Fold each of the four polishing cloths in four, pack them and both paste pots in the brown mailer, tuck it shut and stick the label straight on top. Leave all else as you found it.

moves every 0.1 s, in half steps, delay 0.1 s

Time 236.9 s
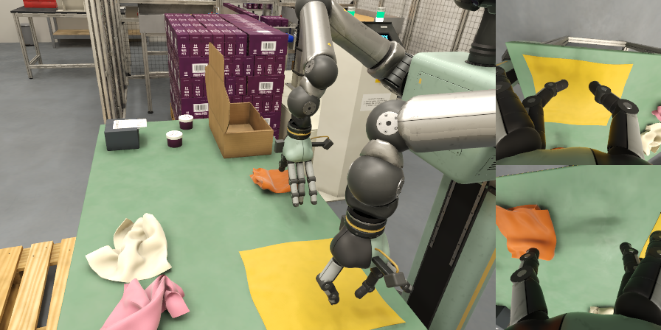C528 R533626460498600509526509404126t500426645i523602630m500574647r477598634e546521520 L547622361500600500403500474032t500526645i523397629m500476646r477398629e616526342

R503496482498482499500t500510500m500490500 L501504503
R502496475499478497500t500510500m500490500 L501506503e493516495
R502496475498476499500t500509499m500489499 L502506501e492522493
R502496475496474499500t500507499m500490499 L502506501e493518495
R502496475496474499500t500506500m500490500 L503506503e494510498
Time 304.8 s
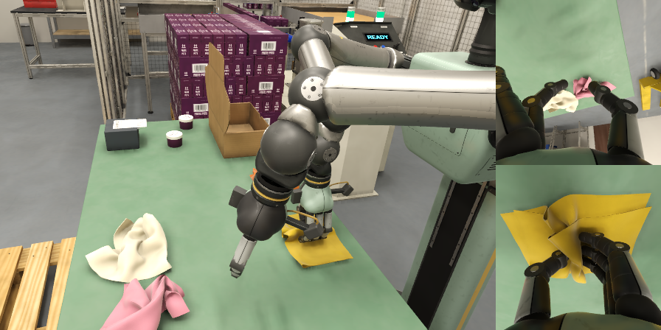C528 R541641426500600501533501406007t500485644i523509646m500509646r477507646e542542494 L500608366475597509465500406031t500525645i523397629m500476646r477399631e594532356

Ri500496500m500496500
Rt500504500i500496500m500495500r500495500
Rt500499500i500496500m500495500r500495500
Ri500495500m500497500
Ri500495500m500499499
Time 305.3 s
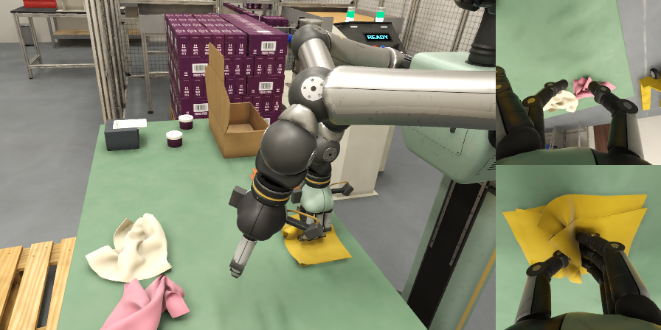C528 R542641426500600500533500406004t500485645i523504647m500507647r477502647e542542494 L501608366475597509465500406031t500525645i523397629m500476646r477399631e594532356

Rt500511496i500496498m500494497r500495497
Rt500521491i500492495m500489495r500491495
Rt500528485i500489493m500485493r500487492
hold
Rr500492495
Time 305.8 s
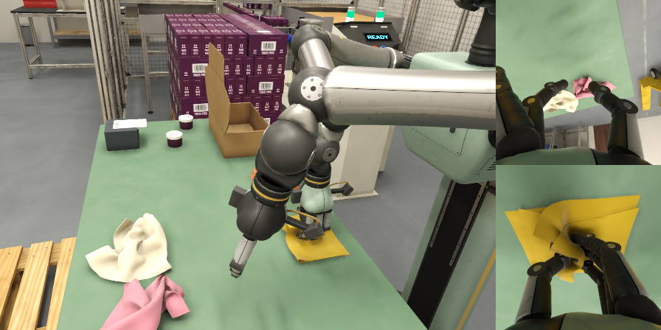C528 R541641426500600501533501406001t500489643i523496643m500508647r477495643e542542494 L500608366476597509465500406031t500525645i523397629m500476646r477399631e594532356

Rt500523487
Ri500497498m500482492r500496498
hold
hold
hold
R504492501
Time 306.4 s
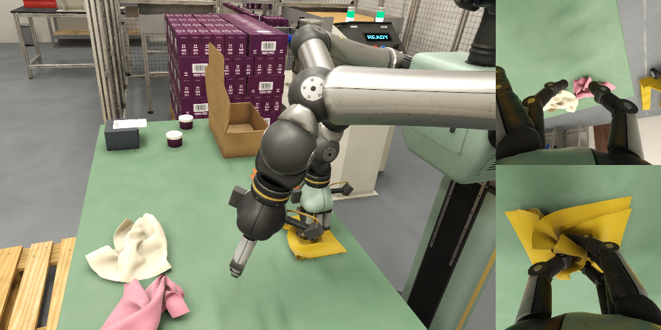C528 R541641426500600500533500406000t500490643i523493641m500509647r477492641e542542494 L500608366475597509465500406031t500525645i523397629m500476646r477399631e594532356

R502480501
R501470503
R501466503i500498499r500497499
R503466503m500479491e507478503
R501470503e507478503
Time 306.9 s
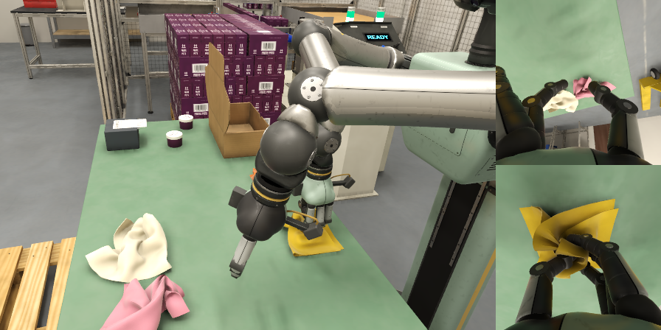C528 R542634426500600500533500406000t500494642i523492640m500511648r477490641e543538495 L500608366476597509466500406031t500525645i523397629m500476646r477399631e594532356

R501480503i500498500
hold
hold
Rt500520488i500498499m500478491r500498499
hold
hold
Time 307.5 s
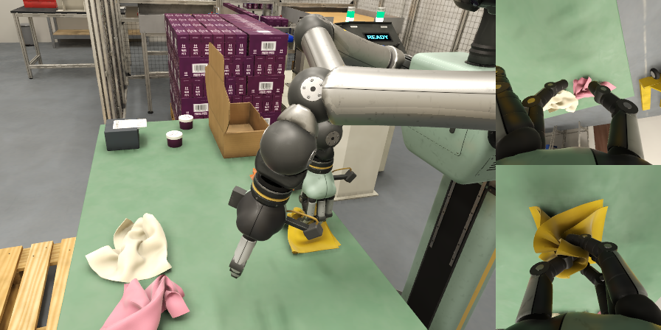C528 R542632426500600500533500406000t500494642i523491641m500511648r477490641e544536495 L500608366476597509466500406031t500525645i523397629m500476646r477399631e594532356

Rm500477490r500497499
R502500505i500498499m500476490
hold
R501498503
hold
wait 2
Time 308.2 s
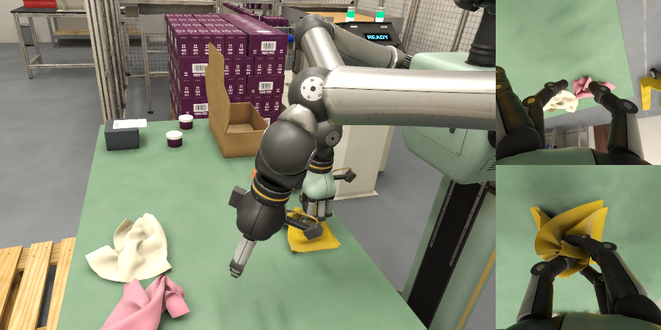C528 R542632426500600500533500406000t500495642i523490640m500512649r477488641e544536496 L500608366476597509465500406031t500525645i523397629m500476646r477399631e594532356

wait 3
R501490503
R500478504
R498466506
R497458507e512468507
R494456509e517458507
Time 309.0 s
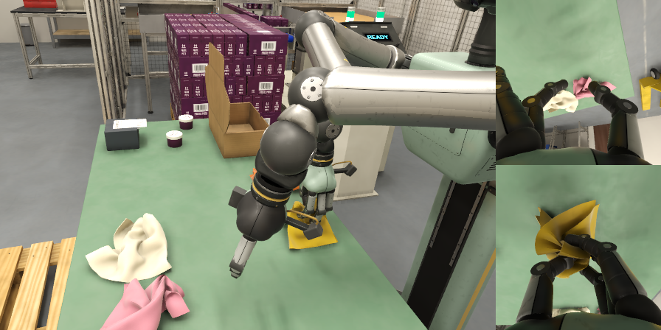C528 R541627426500600500533500406000t500495642i523490640m500512649r477488641e544533497 L500608366476597509465500406031t500525645i523397629m500476646r477399631e594532356

R494458510500502500500e514466508
R491458512500506500500e511474511
R488458513500508500500
R485458516500506500500
R485462516500506500500e511476511
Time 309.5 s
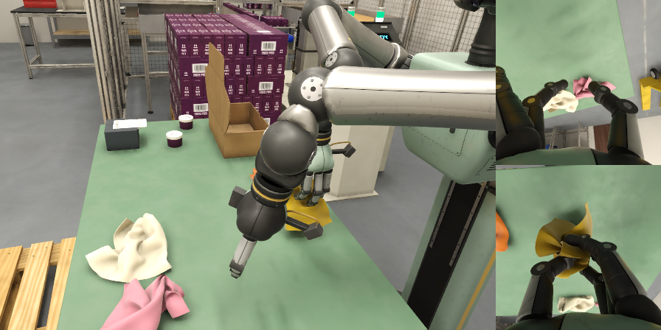C528 R538615429500600500529500404000t500495642i523490640m500512649r477488641e548524500 L500608366476597509465500406031t500525645i523397629m500476646r477399631e594532356

R487470512500506500500e515474506
R492476510e514478503
R497488507
hold
hold
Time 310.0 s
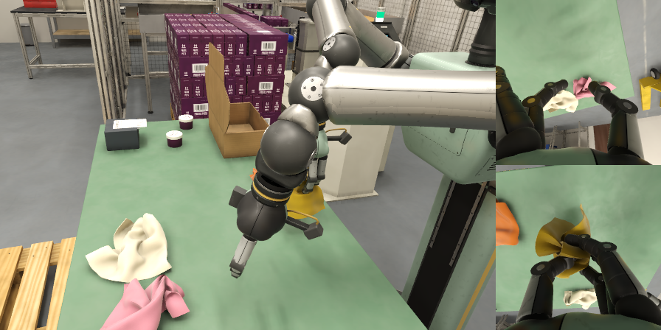C528 R536609431500600500526500403000t500495642i523490640m500512649r477488641e551518502 L501608366475597509465500406031t500525645i523397629m500476646r477399631e594532356

hold
hold
Ri500507501r500507501
Ri500510503r500508501
Ri500510504r500508502
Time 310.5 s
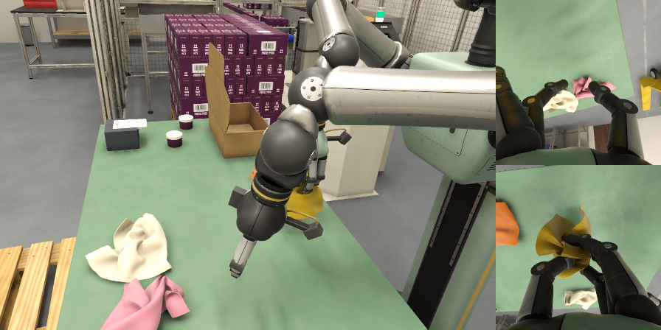C528 R536610431500600500526500403000t500496641i523493640m500512649r477491641e551518502 L500608366476597509465500406031t500525645i523397629m500476646r477399631e594532356

Ri500512504r500510503
Ri500512504r500511504
Ri500511503r500511504
Ri500509502r500511503
Rr500510502
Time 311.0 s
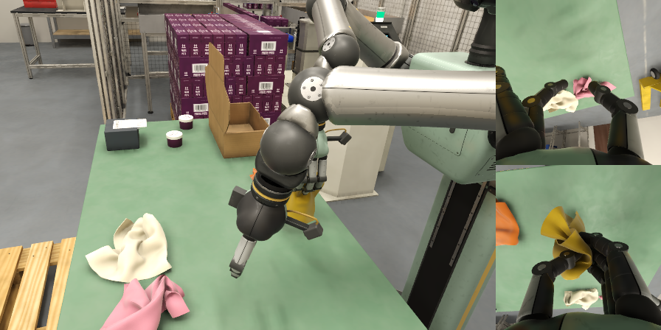C528 R536610431500600500526500403000t500498640i523509646m500513650r477504645e551518502 L500608366476597509465500406031t500525645i523397629m500476646r477399631e594532356

hold
hold
hold
hold
hold
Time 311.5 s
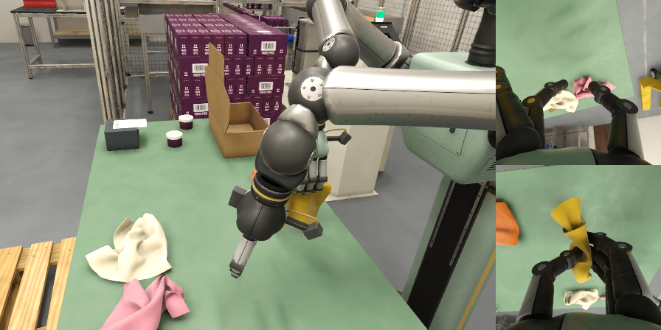C528 R536610431500600500526500403000t500498640i523513647m500513650r477512646e551518502 L500608366476597509465500406031t500525645i523397629m500476646r477399631e594532356

hold
hold
hold
hold
hold
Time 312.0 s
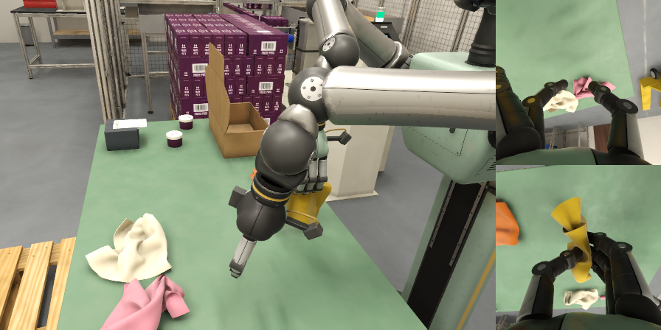C528 R536610431500600500526500403000t500498640i523513647m500513650r477513646e551518502 L500608366476597509465500406031t500525645i523397629m500476646r477399631e594532356

hold
hold
hold
hold
hold
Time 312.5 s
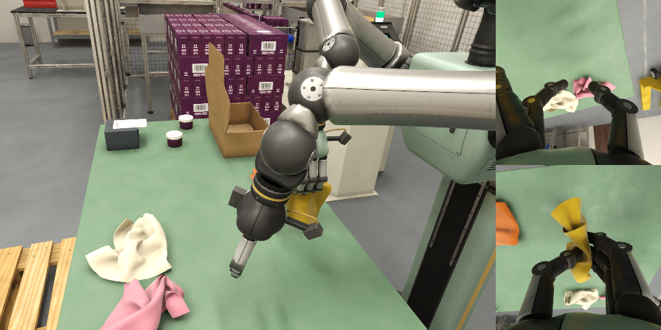C528 R536610431500600500526500403000t500498640i523513647m500513650r477513646e551518502 L500608366476597509465500406031t500525645i523397629m500476646r477399631e594532356

hold
hold
hold
hold
hold
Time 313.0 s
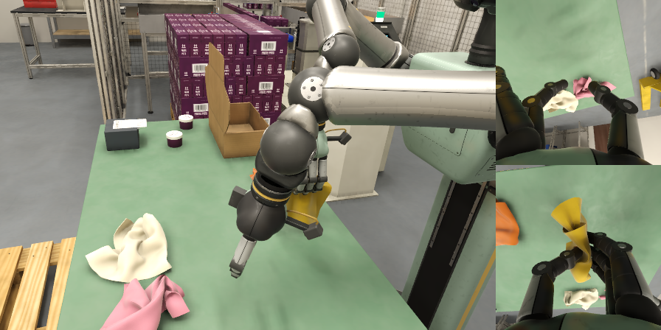C528 R536610431500600500526500403000t500498640i523513647m500513650r477513646e551518502 L500608366476597509465500406031t500525645i523397629m500476646r477399631e594532356

hold
hold
hold
hold
hold
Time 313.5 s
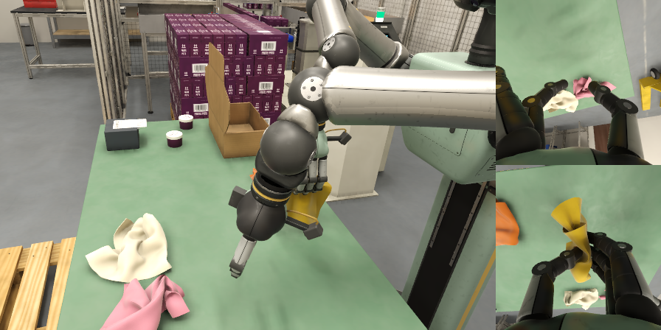C528 R536610431500600500526500403000t500498640i523513647m500513650r477513646e551518502 L500608366476597509465500406031t500525645i523397629m500476646r477399631e594532356

R488498513
R474496522502500501500
R460494536
R451494543502500501500
R446494549504500501500
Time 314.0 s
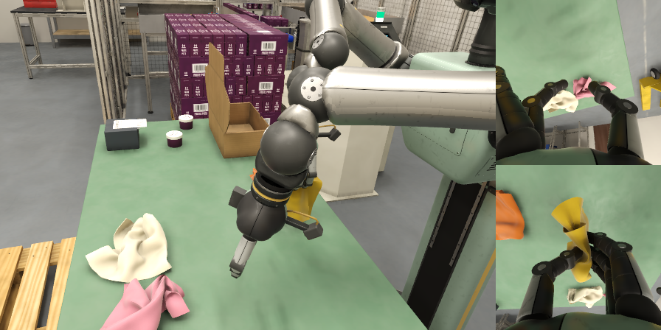C528 R529609436500600501526501403000t500498640i523513647m500513650r477513646e550518505 L500608366476597509465500406031t500525645i523397629m500476646r477399631e594532356

R446496549
R448498550503502503500
R448498550e499498513
R447498552504500501500
R451498552
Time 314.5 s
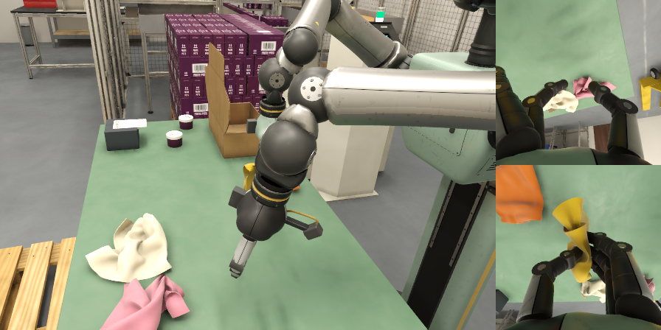C528 R512608451499600504526504403000t500498640i523513647m500513650r477513646e549518512 L500608366476597509465500406031t500525645i523397629m500476646r477399631e594532356

R449498553504500501500
R451500552506500502500
R451502552506500502500
R451502552506500502500
R451504552506500502500
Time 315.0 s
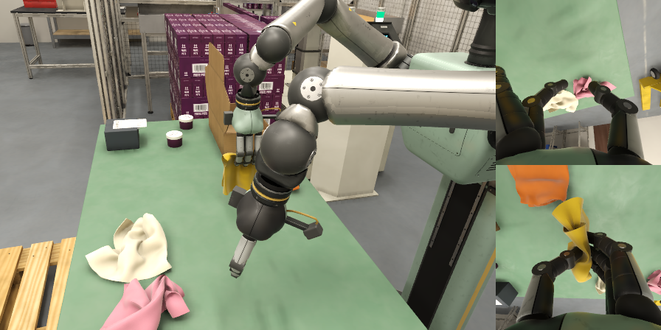C528 R499609463498600508526508404000t500498640i523513647m500513650r477513646e548519514 L500608366476597509465500406031t500525645i523397629m500476646r477399631e594532356

R453506552506500502500
R454508555506500502500e495508496
R457512558506500502500
R464516557507500503500
R471522555507500503500
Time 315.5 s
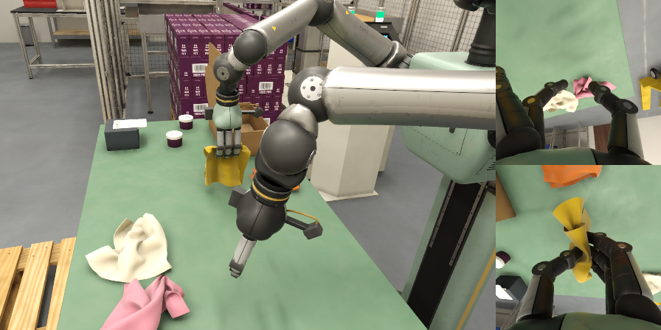C528 R486612479497599513525514404000t500498640i523513647m500513650r477513646e546521515 L500608366475597509465500406031t500525645i523397629m500476646r477399631e594532356

R482524545506500502500
R490524530506500502500
R498520510506500502500e489524496
R505512493e488524487
R509514482506500502500
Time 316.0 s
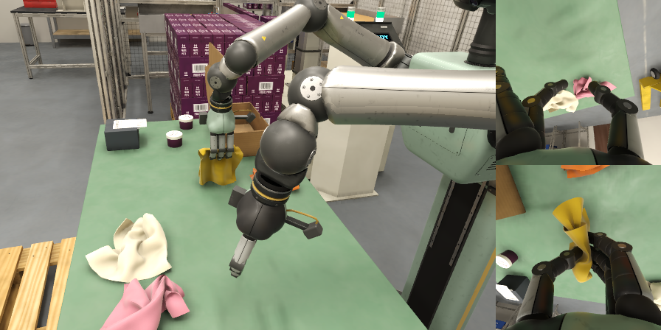C528 R482617485495598518525518405000t500498640i523513647m500513650r477513646e544525517 L500608366476597509465500406031t500525645i523397629m500476646r477399631e594532356

R512518477507500503500
R510516474507500503500
R511514472507500503500
R509512471508500501500
R509510471508500501500
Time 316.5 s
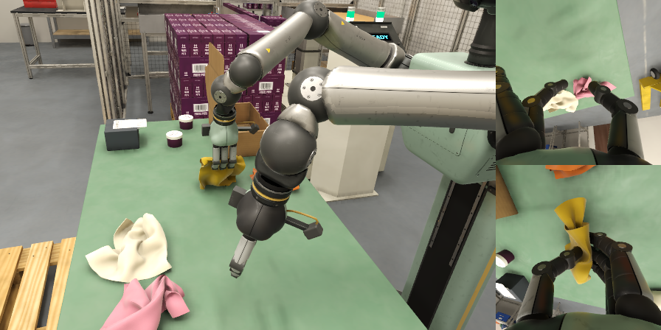C528 R485622478493597525525526407000t500498640i523513647m500513650r477513646e543529507 L500608366476597509466500406031t500525645i523397629m500476646r477399631e594532356

R512512470507500503500
R514512471507500503500
R510512474507500503500e509516445
R510516474508500501500
R510516474507500503500
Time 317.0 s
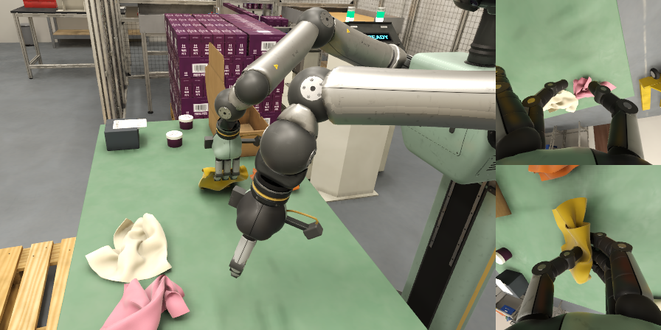C528 R487625471491594532524533409000t500498640i523513647m500513650r477513646e545532497 L500608366476597509465500406031t500525645i523397629m500476646r477399631e594532356

R510516474507500503500
R510516476507500503500
R512518477508500501500
R512518477507500503500
R509518478507500503500
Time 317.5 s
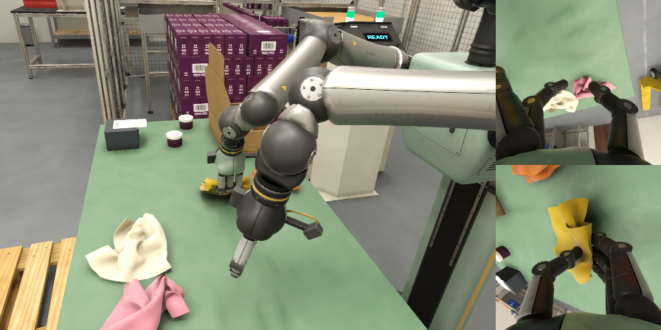C528 R489630463490592539523540411000t500498640i523513647m500513650r477513646e548538485 L500608366476597509465500406031t500525645i523397629m500476646r477399631e594532356

R509518478506500502500
R509518478506500502500e513550456
R511518478506500502500e513558458
R513518479504498501500e511558461
R512514486e511536472
